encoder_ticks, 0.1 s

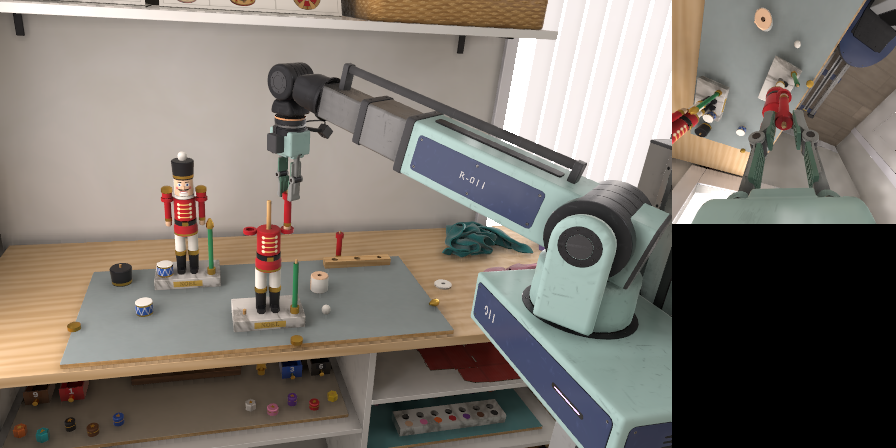R joints 53 101 78 78 0 -101 -82, 417 -479 322, 0 0 -100, -49 87 0, 22. Torso joints 698. Base. Camera 585 594 705, -23 -89 -38, -97 23 6
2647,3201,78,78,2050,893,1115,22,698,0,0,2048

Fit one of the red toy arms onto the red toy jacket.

2647,3165,75,75,2050,931,1115,0,698,0,0,2048
